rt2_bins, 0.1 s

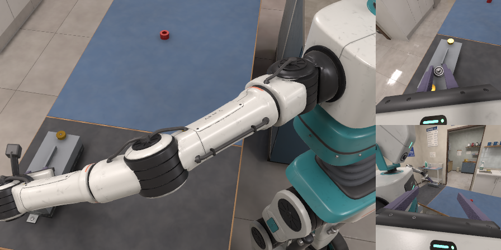R 276 -197 428, 16 97 -19, 97 -19 -16, 128. L 307 759 83, 68 -14 -72, -19 -98 1, 30. Base. Camera -312 654 883, 57 -29 -77, -46 -89 0

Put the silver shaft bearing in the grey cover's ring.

0 128 128 128 128 128 128 0 128 128 128 128 128 128 165 128 128 128
